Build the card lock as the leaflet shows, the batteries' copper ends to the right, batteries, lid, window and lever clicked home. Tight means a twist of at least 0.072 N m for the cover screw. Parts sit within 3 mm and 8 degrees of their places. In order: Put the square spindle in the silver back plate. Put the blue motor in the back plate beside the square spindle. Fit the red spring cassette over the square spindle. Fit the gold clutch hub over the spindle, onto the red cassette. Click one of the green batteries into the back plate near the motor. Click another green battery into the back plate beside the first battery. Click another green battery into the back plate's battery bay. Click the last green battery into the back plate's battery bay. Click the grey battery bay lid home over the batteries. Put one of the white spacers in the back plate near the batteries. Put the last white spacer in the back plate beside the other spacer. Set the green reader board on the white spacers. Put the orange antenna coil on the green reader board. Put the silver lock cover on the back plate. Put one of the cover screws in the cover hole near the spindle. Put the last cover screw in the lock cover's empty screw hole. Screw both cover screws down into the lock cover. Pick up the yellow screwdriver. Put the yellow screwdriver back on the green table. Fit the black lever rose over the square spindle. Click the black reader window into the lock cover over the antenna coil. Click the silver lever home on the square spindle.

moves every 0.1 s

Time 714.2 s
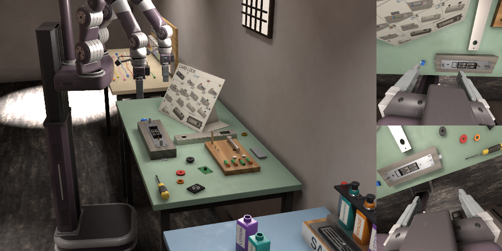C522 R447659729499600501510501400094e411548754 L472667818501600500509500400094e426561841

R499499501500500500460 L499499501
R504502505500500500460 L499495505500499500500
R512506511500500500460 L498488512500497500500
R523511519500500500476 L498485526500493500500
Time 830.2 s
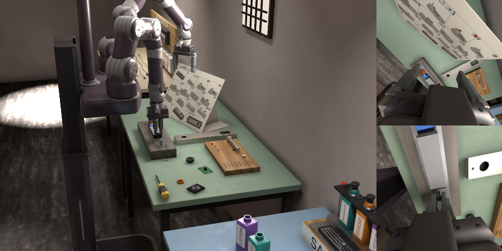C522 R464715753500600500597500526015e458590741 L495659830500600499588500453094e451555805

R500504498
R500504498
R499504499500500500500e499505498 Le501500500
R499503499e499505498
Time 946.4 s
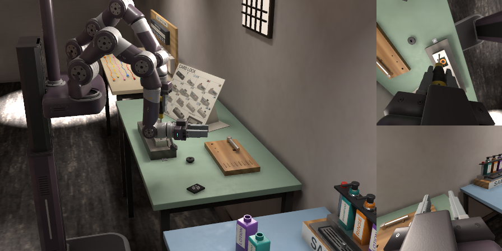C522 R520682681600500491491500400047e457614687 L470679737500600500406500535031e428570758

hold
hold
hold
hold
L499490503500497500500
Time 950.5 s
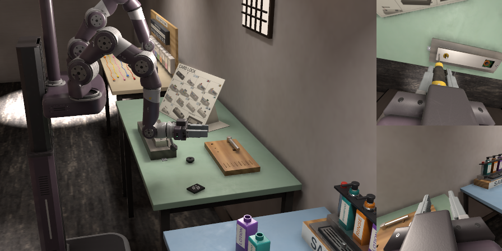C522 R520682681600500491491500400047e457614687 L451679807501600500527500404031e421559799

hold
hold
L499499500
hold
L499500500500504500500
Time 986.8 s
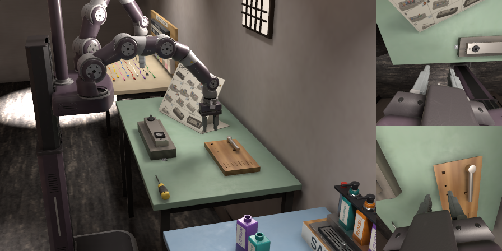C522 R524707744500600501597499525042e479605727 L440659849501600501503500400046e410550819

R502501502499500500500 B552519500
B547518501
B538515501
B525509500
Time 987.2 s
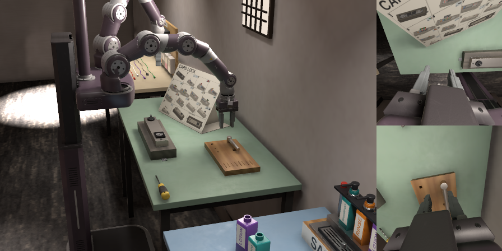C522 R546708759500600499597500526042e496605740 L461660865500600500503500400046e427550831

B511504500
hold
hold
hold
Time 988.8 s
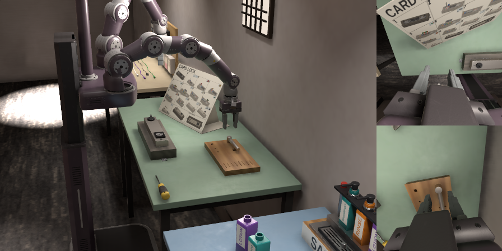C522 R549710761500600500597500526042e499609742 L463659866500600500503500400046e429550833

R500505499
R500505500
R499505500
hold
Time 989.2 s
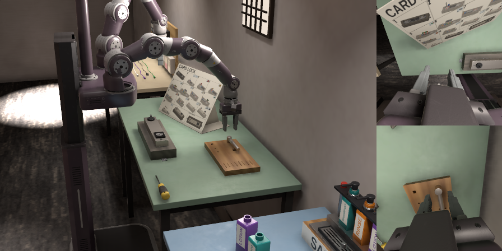C522 R549713761500600500597500526042e499611742 L463659866500600500503500400046e429550833

R499500499
hold
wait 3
R499499498
hold
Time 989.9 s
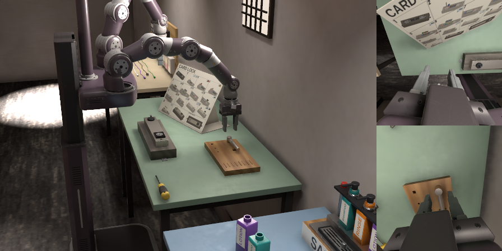C522 R549714761500600500597500526042e499611742 L463659866500600500503500400046e429550833

hold
hold
R498508498
R497518497501501500500
R496525498
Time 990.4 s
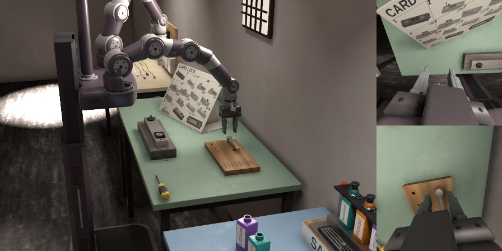C522 R548717760500600500597500525042e500614742 L463659866500600500503500400046e429550833

R497525499
R499520499
R499513499
R499507499
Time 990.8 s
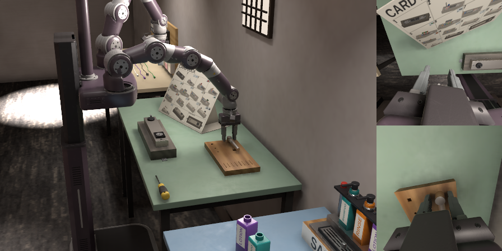C522 R548726760500600500597500525042e500621742 L463659866500600500503500400046e429550833

hold
hold
hold
R499499499500500500460
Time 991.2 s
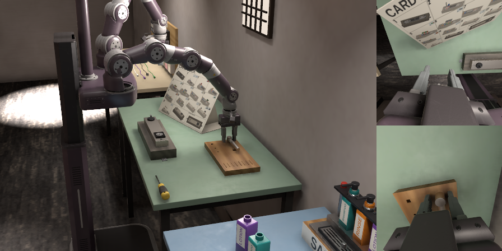C522 R548727760500600500597500525041e500622742 L463659866500600500503500400046e429550833

R499499499500500500460
R499499499500500500473
hold
R499496499
R499491499
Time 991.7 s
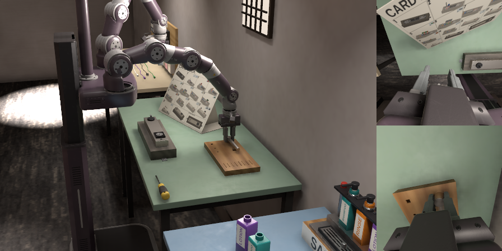C522 R548727760500600500597500525024e500622742 L463659866500600500503500400046e429550833

R499487500
R499485500
R494482502
R485479505
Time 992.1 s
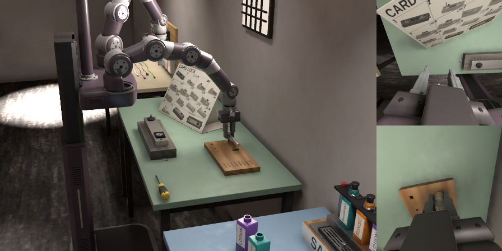C522 R547721760500600501597500525024e500616742 L463659866500600500503500400046e429550833

R471479511
R456480518
R444483523
R439486526
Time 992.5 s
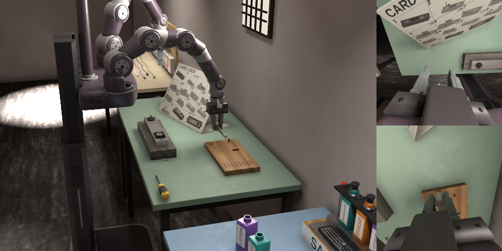C522 R530713767501600500597499525024e492601748 L463659866500600500503500400046e429550833

R437488526
R437488526
R437488525
R437488525
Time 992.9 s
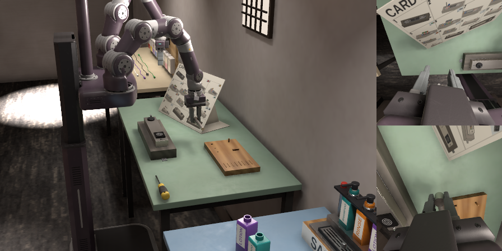C522 R508709777501600500597499524024e478590757 L463659866500600500503500400046e430550833

R438489526501499501500
R438489526
R437489525
R437489525
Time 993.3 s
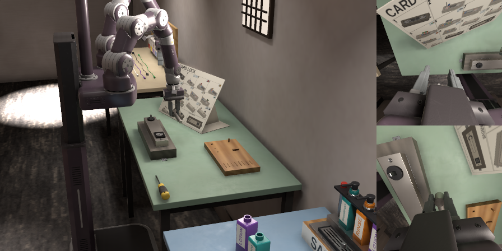C522 R478704789501600500597499525024e462583766 L463659866500600500503500400046e430550833

R438491525
R442494523
R453499519
R469506512
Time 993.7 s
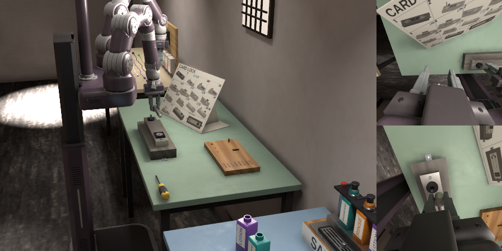C522 R455702798501600500597499525024e446581772 L463659866500600500503500400046e430550833

R484508505
R494505501
hold
hold
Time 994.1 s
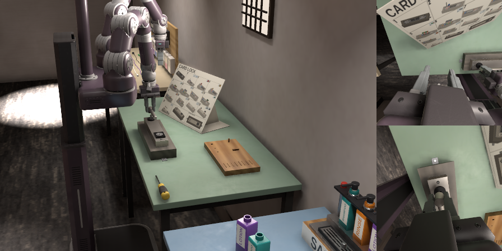C522 R451704800500600500597500525024e444583774 L463659866500600500503500400046e430550833

hold
R499497501
R499495503
R499494504
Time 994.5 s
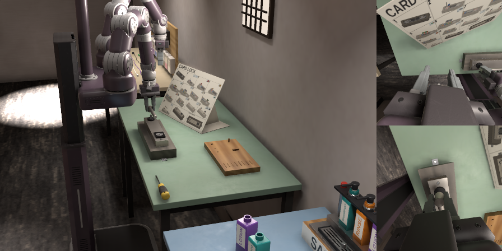C522 R451703801500600501597499525024e444582774 L463659866500600500503500400046e430550833

R498494504
R498494504
R498495504
R499496502
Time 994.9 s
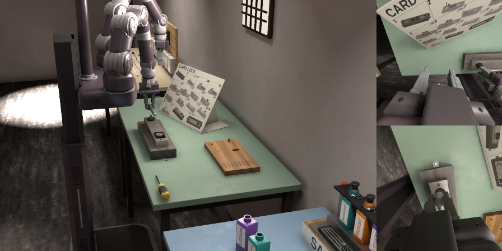C522 R450701803500600501597499525024e443581774 L463659866500600500503500400046e430550833

hold
hold
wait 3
R500500497
R500501495
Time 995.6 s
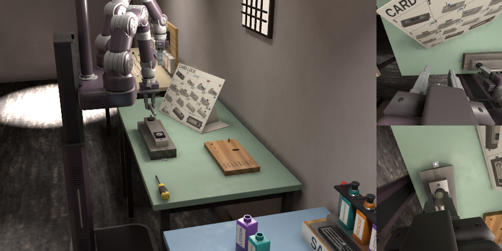C522 R451701803500600501597499525024e443581774 L463659866500600500503500400046e430550833

R500502494
R501502494
R501502494
R500502495
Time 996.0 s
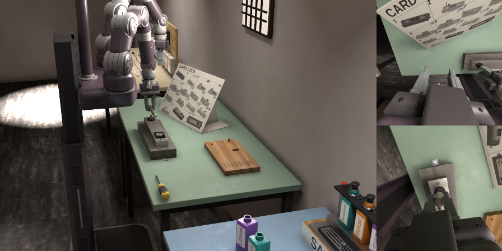C522 R451702801500600501597500525024e444582773 L463659866500600500503500400046e430550833

R500502495
R500503494
R500503495
R500503496
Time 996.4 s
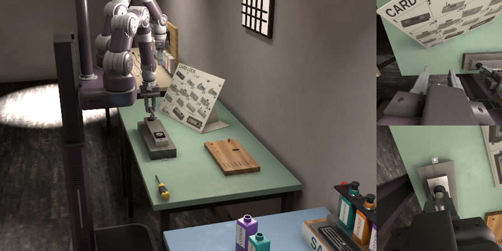C522 R451704799500600500597500525024e444582773 L463659866500600500503500400046e430550833

R500504496
R500504497
R500503498
R500502499
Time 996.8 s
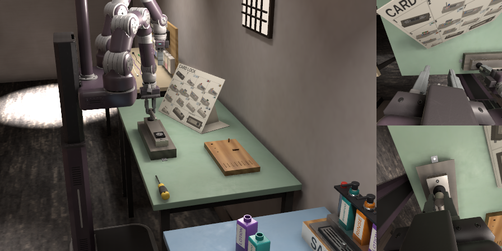C522 R452706799500600500597500525024e445584774 L463659866500600500503500400046e430550833

R499502499
R499502499
R499503499
R500504499
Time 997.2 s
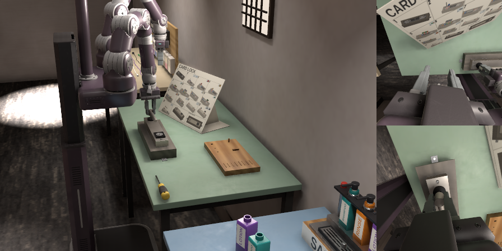C522 R452707799500600500597499525024e445585775 L463659866500600500503500400046e430550833

R500505499
R499506499
R499504499
R499504499
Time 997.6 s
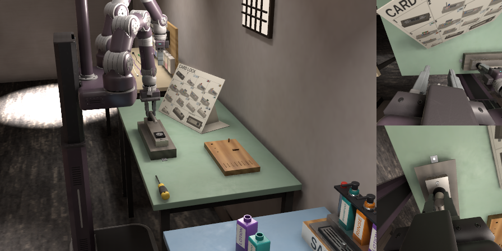C522 R452710799500600500597499525024e445587775 L463659866500600500503500400046e430550833

R499504499
R499503499
hold
hold
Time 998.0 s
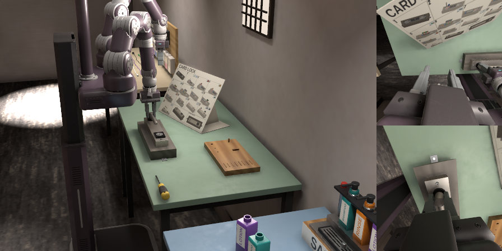C522 R452711799500600500597500525024e445588776 L463659866500600500503500400046e430550833

R499499499500500500500
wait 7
R499499499500500500510
R499499499500500500508
hold
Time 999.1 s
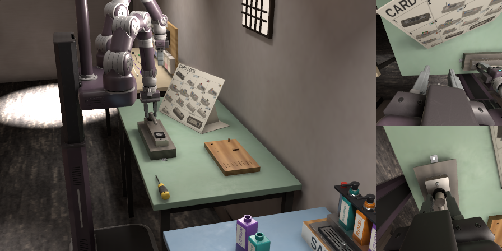C522 R452711799500600500597500525032e445588776 L463659866500600500503500400046e430550833

R500496499
R500490498501500500500
R499485498
R499484498
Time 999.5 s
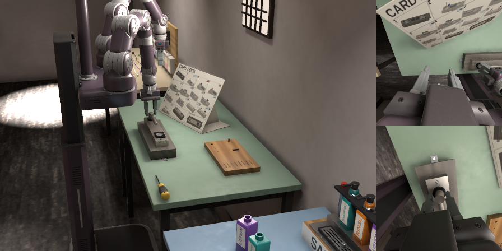C522 R452708798500600500597500525032e445585775 L463659866500600500503500400046e430550833

R499487499
hold
R500498499
R500499499500500500474
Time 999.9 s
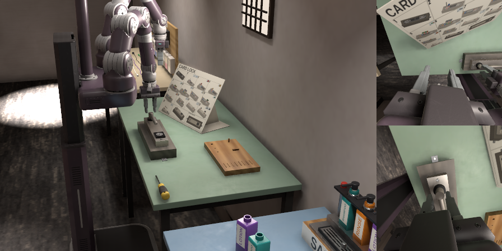C522 R452704798500600500597500525032e445583773 L463659866500600500503500400046e430550833

hold
hold
hold
hold
R499501499
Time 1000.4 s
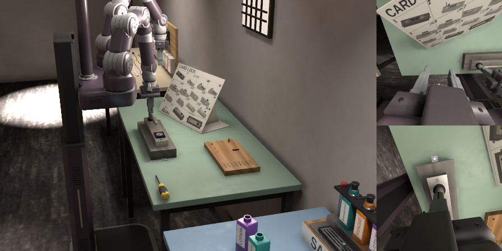C522 R452704798500600500597500525002e445582773 L463659866500600500503500400046e430550833

R499502499
R500503499
R500503499
R499503499
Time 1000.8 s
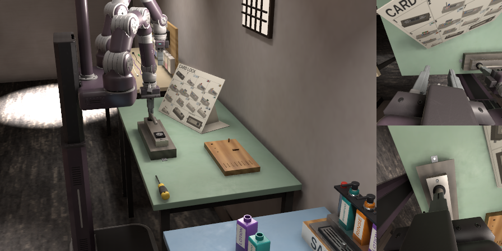C522 R452706798500600500597500525002e445584774 L463659866500600500503500400046e430550833

R499504499
R499506499
R499507499
R499508499
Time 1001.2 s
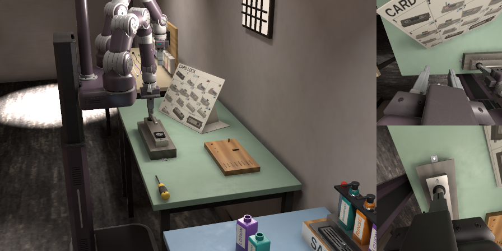C522 R452706798500600500597500525002e445584774 L463659866500600500503500400046e430550833

R499510499
hold
hold
R499499499
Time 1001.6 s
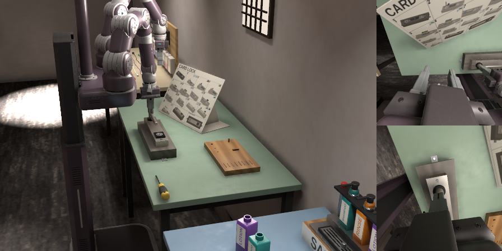C522 R452706798501600500597499525002e445584774 L463659865500600500503500400046e430550833

R499485499
R499466499
R499454498500500500540
R499459497500500500540
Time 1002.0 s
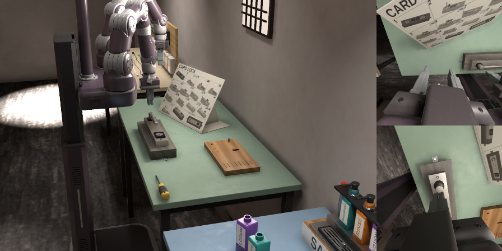C522 R452692799500600501597499525020e443575768 L463659866500600500503500400046e430550833

R499471498500500500540
R500485499499500500525
hold
hold
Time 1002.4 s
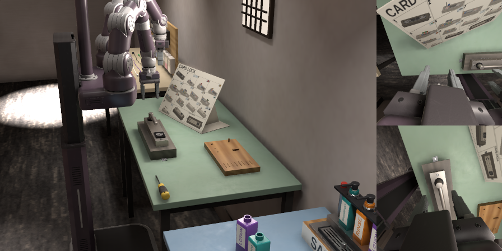C522 R452687798500600500597500525060e442569765 L463659866500600500503500400046e430550833

hold
R499499498
hold
hold
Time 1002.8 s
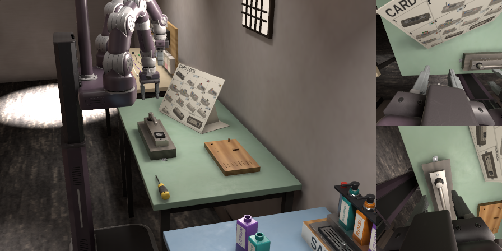C522 R452687798500600500597500525060e442569765 L463659866500600500503500400046e430550833

hold
hold
hold
hold
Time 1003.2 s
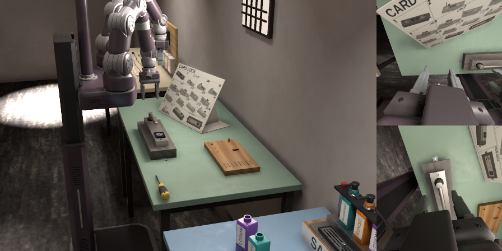C522 R452687798500600500597500525060e442569765 L463659866500600500503500400046e430550833

hold
hold
hold
hold
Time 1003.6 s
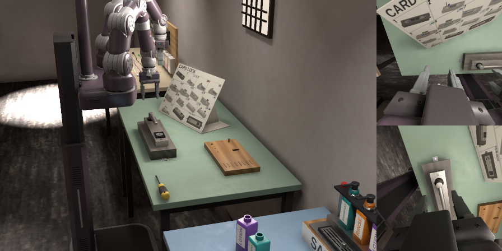C522 R452687798500600500597500525060e442569765 L463659866500600500503500400046e430550833

done
